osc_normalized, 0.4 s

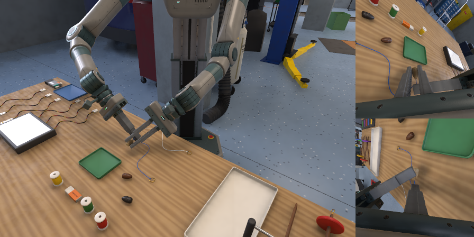R 664 -229 36, 36 61 -71, -36 -61 -71, 0. L 710 -239 48, 25 -79 -56, -36 -61 71, 17. Camera 1314 -65 575, -82 0 -57, -1 100 0

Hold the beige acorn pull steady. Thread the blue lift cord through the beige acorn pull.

[0.051, -0.014, 0.022, 0.000, 0.000, 0.000, 1.00, 0.000, 0.000, 0.000, 0.000, 0.000, 0.000, 1.00]
